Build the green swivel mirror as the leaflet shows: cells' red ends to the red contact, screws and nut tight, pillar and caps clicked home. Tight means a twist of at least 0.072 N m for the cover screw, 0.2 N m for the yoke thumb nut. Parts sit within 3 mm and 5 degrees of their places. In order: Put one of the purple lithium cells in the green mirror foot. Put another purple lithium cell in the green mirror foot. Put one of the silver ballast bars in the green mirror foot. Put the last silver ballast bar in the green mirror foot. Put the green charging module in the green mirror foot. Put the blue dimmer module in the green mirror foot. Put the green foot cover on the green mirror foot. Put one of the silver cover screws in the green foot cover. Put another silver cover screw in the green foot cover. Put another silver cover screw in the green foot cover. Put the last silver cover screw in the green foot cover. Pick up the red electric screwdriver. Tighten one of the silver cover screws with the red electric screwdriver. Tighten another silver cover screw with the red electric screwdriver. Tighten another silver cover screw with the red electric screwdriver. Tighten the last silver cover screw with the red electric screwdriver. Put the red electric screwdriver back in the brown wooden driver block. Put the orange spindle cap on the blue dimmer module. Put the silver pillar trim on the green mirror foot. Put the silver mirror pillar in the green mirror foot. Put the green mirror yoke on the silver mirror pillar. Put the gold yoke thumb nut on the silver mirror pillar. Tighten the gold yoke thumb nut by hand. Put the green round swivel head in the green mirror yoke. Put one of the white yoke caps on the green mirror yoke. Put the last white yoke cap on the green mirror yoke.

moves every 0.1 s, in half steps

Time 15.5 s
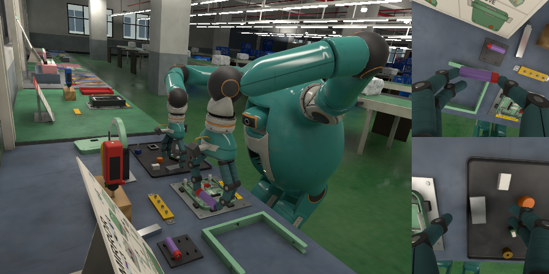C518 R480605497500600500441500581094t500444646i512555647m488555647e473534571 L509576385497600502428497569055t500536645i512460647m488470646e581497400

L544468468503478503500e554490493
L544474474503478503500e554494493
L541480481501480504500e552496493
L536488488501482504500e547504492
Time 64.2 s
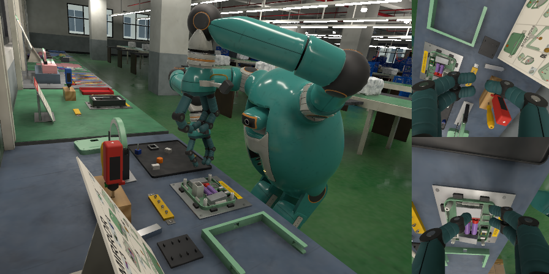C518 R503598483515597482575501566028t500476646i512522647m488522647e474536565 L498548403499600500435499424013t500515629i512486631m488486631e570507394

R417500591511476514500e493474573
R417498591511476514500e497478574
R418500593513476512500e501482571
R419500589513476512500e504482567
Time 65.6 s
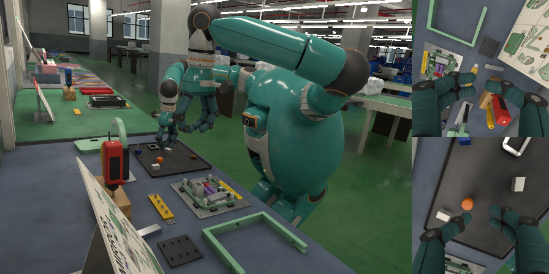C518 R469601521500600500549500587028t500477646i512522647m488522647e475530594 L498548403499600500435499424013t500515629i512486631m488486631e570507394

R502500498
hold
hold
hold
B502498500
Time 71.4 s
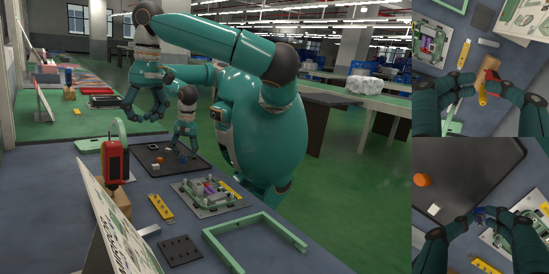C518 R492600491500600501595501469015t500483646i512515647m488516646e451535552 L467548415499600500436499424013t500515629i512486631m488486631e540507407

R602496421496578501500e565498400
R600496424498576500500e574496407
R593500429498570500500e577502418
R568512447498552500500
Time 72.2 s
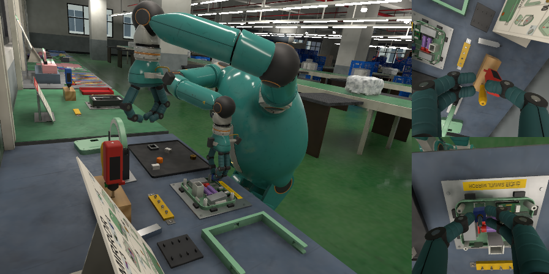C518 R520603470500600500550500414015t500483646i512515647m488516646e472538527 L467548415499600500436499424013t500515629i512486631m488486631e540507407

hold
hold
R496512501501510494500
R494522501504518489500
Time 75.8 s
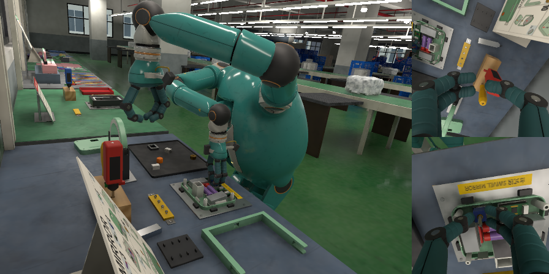C518 R519610470504600501542499409016t500482646i512515647m488516647e471543528 L467548415499600500436499424013t500515629i512486631m488486631e540507407

Rt500498500i500502500m500502500
R500500500t500497500i500503500m500504500
Rt500496500i500504500m500504500
Rt500498500i500504500
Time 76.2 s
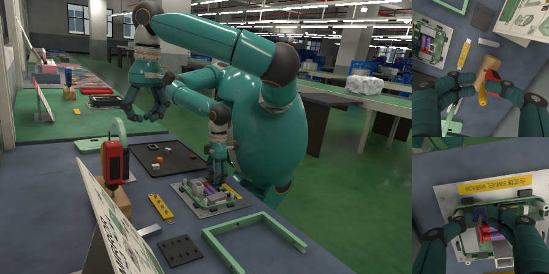C518 R519610470504600501542499409022t500479646i512518647m488519647e471543528 L467548415499600500436499424013t500515629i512486631m488486631e540507407

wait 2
Rt500499500
hold
R500486500
R500464500
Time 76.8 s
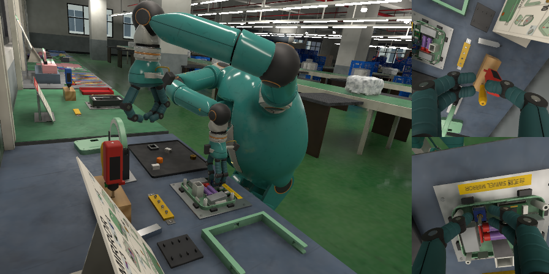C518 R519608470504600501542499409025t500479646i512521647m488521647e471542528 L467548415499600500436499424013t500515629i512486631m488486631e540507407

R505440493
R513424483500498500500
R529452461498494502500t500501500m500499500
R548500437499488506500i500499500
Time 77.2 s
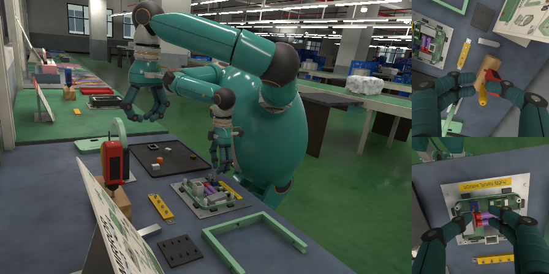C518 R522596466504600500544499410025t500478646i512521647m488521647e475536525 L467548415499600500436499424013t500515629i512486631m488486631e540507407

R546526437499488506500
R533526454497492505500
R517518476497496503500
hold
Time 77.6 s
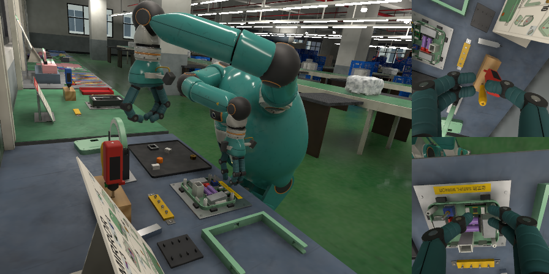C518 R530600456500600500550500413023t500479646i512520647m488520647e488538517 L467548415499600500436499424013t500515629i512486631m488486631e540507407

hold
hold
R500510500t500502500i500497500m500497500
R500520502500498498500t500505500i500494500m500494500
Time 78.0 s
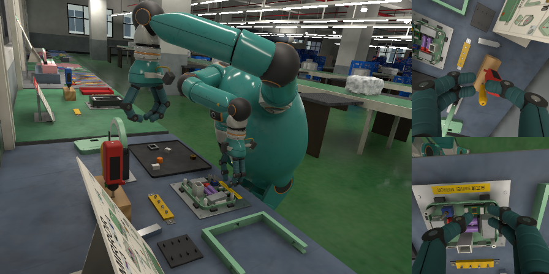C518 R530601455500600500550500413023t500479646i512520647m488520647e488538517 L467548415499600500436499424013t500515629i512486631m488486631e540507407

R500524502t500502499i500497499m500498499e497508503
R498522500t500506498i500495498m500495498
R498518500t500501499i500498499m500498499
R500516500t500504499i500496499m500496499
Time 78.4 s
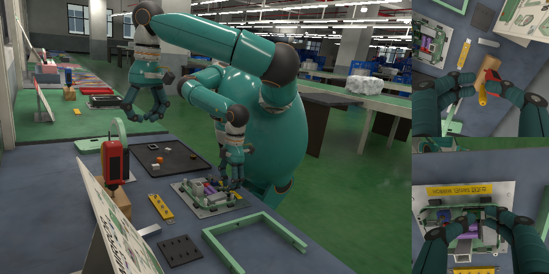C518 R530607456501600500551499414012t500485644i512514646m488514646e488540517 L467548415499600500436499424013t500515629i512486631m488486631e540507407

Rt500504499m500496499
hold
Rt500499501i500502501m500501501
Rt500499501i500500501m500501501
Rt500497502i500502501m500503501
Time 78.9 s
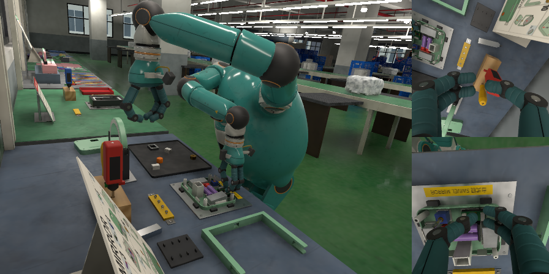C518 R530608455501600500551499414009t500487644i512513646m488512646e488541517 L467548415499600500436499424013t500515629i512486631m488486631e540507407

R495500497
R491500496
R491500494
R491500494
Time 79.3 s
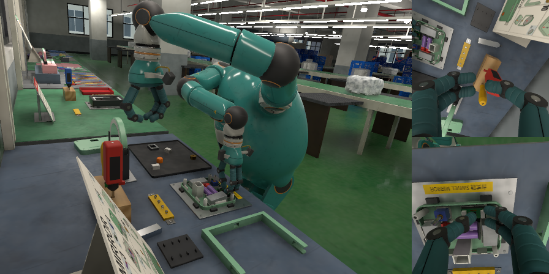C518 R528608455501600500551499414012t500485646i512514647m488514646e488541518 L467548415499600500436499424013t500515629i512486631m488486631e540507407

hold
hold
hold
R500492500t500492500i500509500m500508500
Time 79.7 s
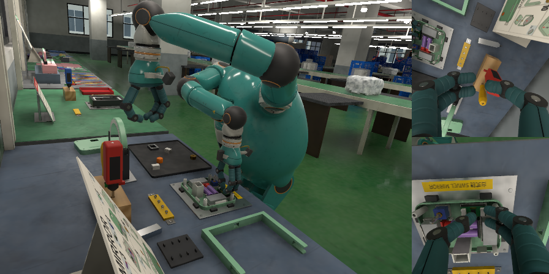C518 R528608454501600500551499414012t500485646i512514647m488514646e488541518 L467548415499600500436499424013t500515629i512486631m488486631e540507407

R500482500t500486500i500514500m500514500
R500470500i500513500
R500460500
R502456500
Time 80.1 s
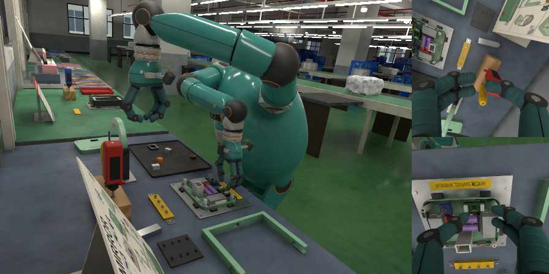C518 R528601454501600499551499414038t500472646i512527647m488527646e487538518 L467548415499600500436499424013t500515629i512486631m488486631e540507407

R502458500
R500474500
hold
hold
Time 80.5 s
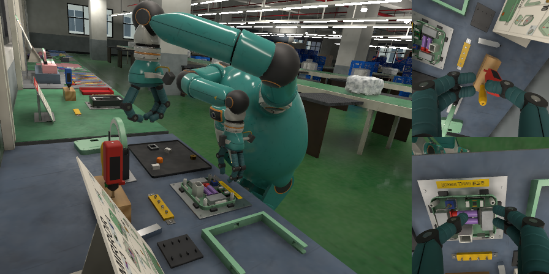C518 R528596454501600499551499414040t500471646i512528647m488528646e487535517 L467548415499600500436499424013t500515629i512486631m488486631e540507407

hold
Rt500496501i500504501m500504501
Rt500477502i500523502m500523502
Rt500452496i500549497m500549497
Rt500440484i500560486m500554490
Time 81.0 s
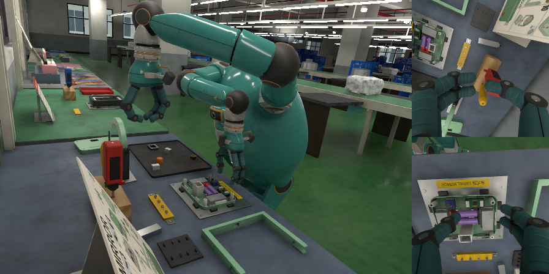C518 R528596454501600500551499414066t500458648i512541649m488541649e487535517 L467548415499600500436499424013t500515629i512486631m488486631e540507407

Rt500450478i500549482m500548482
Rt500471482i500531483m500531483
Rt500487490m500518488
hold
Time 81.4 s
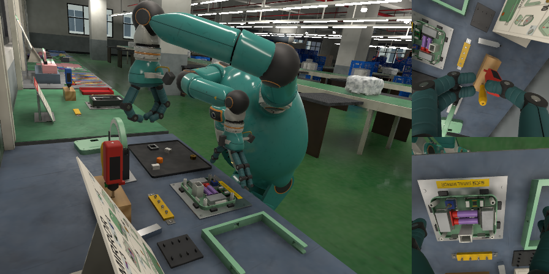C518 R528596454501600500551499414126t500405632i512600631m488599631e487535517 L467548415499600500436499424013t500515629i512486631m488486631e540507407

Rt500493494i500502498
Rt500497497
R490502510500508500500t500508507i500491505m500490506
R473502528500520500500t500512510i500487508m500487508e461496520
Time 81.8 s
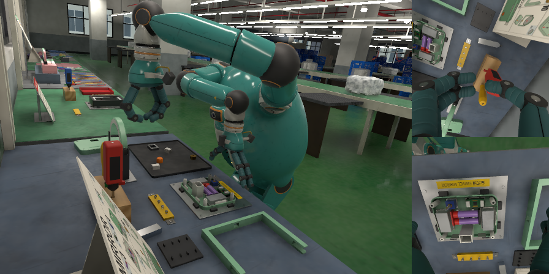C518 R528596454501600500550499414126t500398626i512602629m488600630e486535518 L467548415499600500436499424013t500515629i512486631m488486631e540507407

R449504550500536500500t500512510i500487508m500487509e435496538
R427506571500552498500t500513509i500489507m500489507e410502560
R412508586502564498500t500506504i500494504m500494504
R407508591502568500500t500505504i500495504m500494504
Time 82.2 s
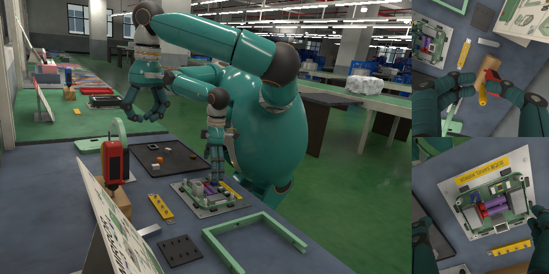C518 R512597469501600499514499401126t500414639i512586639m488584641e468535531 L467548415499600500436499424013t500515629i512486631m488486631e540507407

R409506591502568500500t500503502i500496503
R409506591502568500500t500504503i500496503
R407508591502568500500t500504502i500496502m500497502e432502604
R407508591502566498500t500502501i500498501m500499500e443500608
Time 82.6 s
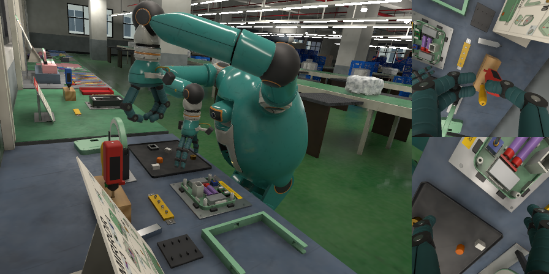C518 R492598489500600498462499407126t500418642i512581642m488580643e450537553 L467548415499600500436499424013t500515629i512486631m488486631e540507407

R407506591502568498500
R408506589502568500500m500501499
R408508589502566500500
R407506591502566500500
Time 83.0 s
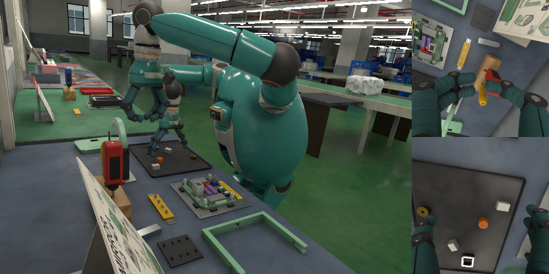C518 R471600510501600499421500438126t500419642i512581643m488580643e442537579 L467548415499600500436499424013t500515629i512486631m488486631e540507407

R407506589502568500500
R404508588502568500500e502490604
R401508580502566502500
R395506573502568502500
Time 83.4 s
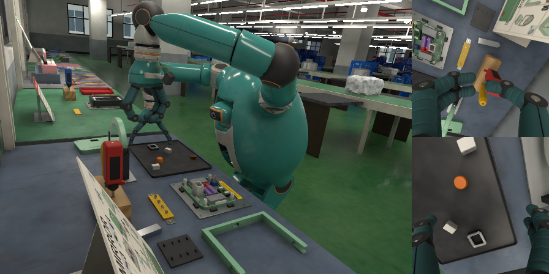C518 R452601527501600499402500480126t500419642i512581643m488580643e442536603 L467548415499600500436499424013t500515629i512486631m488486631e540507407

R387506563500568502500
R382506552500566502500
R375506539500566502500
R372506523500564502500e497500484
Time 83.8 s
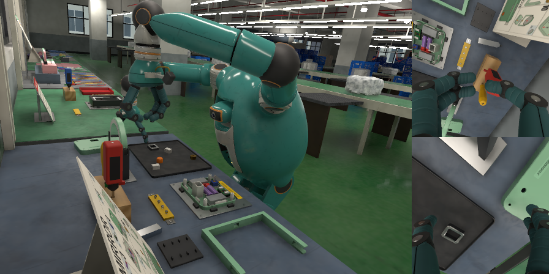C518 R427603540500600500405500531126t500419642i512581643m488580643e444536612 L467548415499600500436499424013t500515629i512486631m488486631e540507407

R373506511500558502500
R372504505500556502500
R390508501500548502500
R420508499501536504500
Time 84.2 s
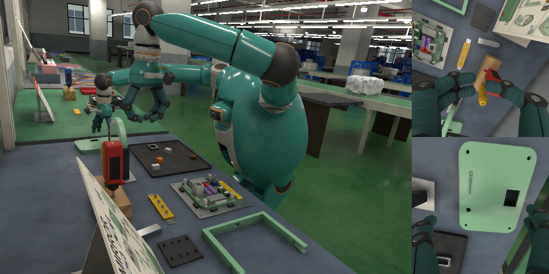C518 R397605543501600500431501573126t500419642i512581643m488580643e442538601 L467548415499600500436499424013t500515629i512486631m488486631e540507407

R453506498501522504500
R481502498
hold
hold
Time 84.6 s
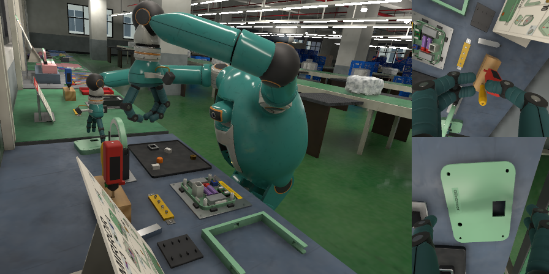C518 R391605542500600500439500579126t500419642i512581643m488580643e441539597 L467548415499600500436499424013t500515629i512486631m488486631e540507407

hold
R500510500
R500520500
R502532500
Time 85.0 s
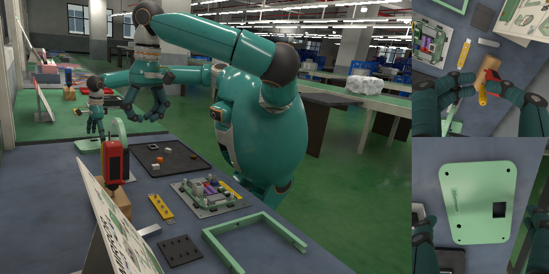C518 R391607543500600500439500579126t500419642i512581643m488580643e441541597 L467548415499600500436499424013t500515629i512486631m488486631e540507407

R500538500
R500534500
R500522498
R500512500
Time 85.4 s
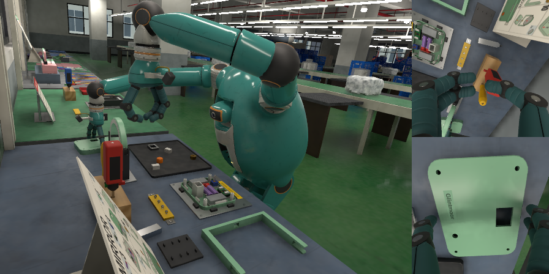C518 R391614542500600500439500579126t500419642i512581643m488580643e442544596 L467548415499600500436499424013t500515629i512486631m488486631e540507407

hold
hold
hold
Rt500504503i500495503m500496503
hold
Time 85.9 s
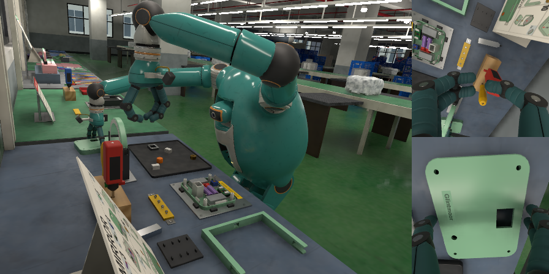C518 R391615542500600500439500579126t500419642i512580643m488580643e442545596 L467548415499600500436499424013t500515629i512486631m488486631e540507407

Rt500505503i500495503m500496503
Rt500504502i500495502m500494502
Rt500504501i500495501m500493501
Ri500495501m500494501
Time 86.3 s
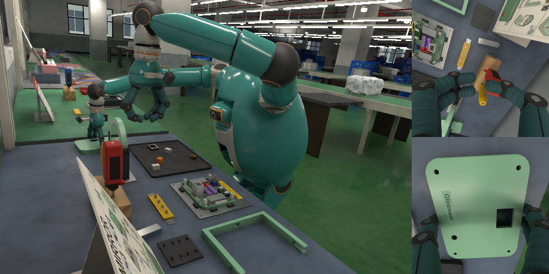C518 R391615542500600500439500579126t500425645i512573646m488573646e442545596 L467548415499600500436499424013t500515629i512486631m488486631e540507407

Rt500499499i500499500m500499500
Rt500505502i500495502m500496502
Rt500513505i500490504m500490504
Rt500519506i500486504m500486504
hold
Rt500518505i500486503m500485503
hold
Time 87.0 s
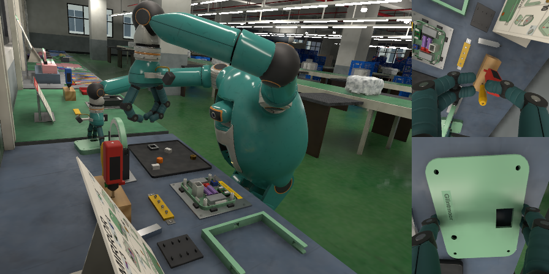C518 R391615542500600500439500579126t500427646i512570647m488570647e442544596 L467548415499600500436499424013t500515629i512486631m488486631e540507407

hold
hold
R500476500e498480502
R507452503500496500500
R540448514500482500500
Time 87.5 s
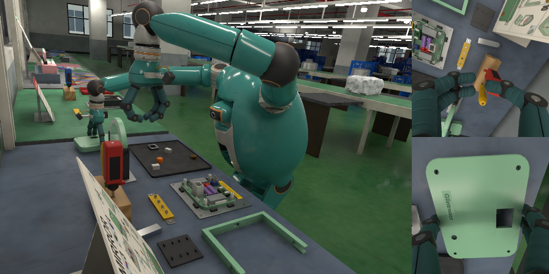C518 R391610543500600500438500578126t500427646i512570647m488570647e442541597 L467548415499600500436499424013t500515629i512486631m488486631e540507407

R576464529500464500500
R599474542500452500500
R612482548502446498500e524472595
R622486544501442496500e528472584
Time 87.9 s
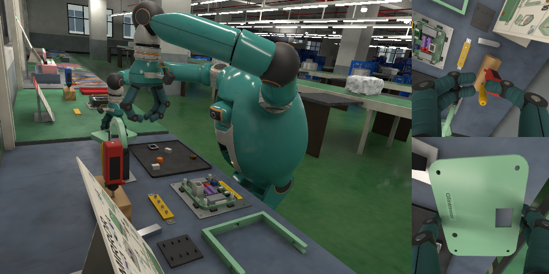C518 R408604550498600500418499558126t500427646i512570647m488570647e445535617 L467548415499600500435499424013t500515629i512486631m488486631e540507407

R626486537499438496500e530478573
R624486515500432498500e522482546
R626486488502426498500
R615484453502424498500
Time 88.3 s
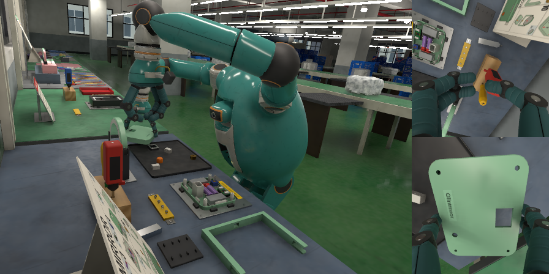C518 R439600555498600500400498505126t500427646i512570647m488570647e450531628 L467548415499600500436499424013t500515629i512486631m488486631e540507407

R598486424501426496500
R581484401502430498500
R567486390500436498500e466506378
R557488384500442498500
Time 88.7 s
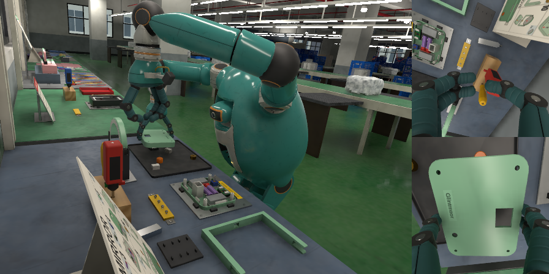C518 R457597535499600500412499453126t500427646i512570647m488570647e443533608 L467548415499600500436499424013t500515629i512486631m488486631e540507407

R554488386500446500500
R545490405500454500500
R531492432500466500500
R518496461500480500500
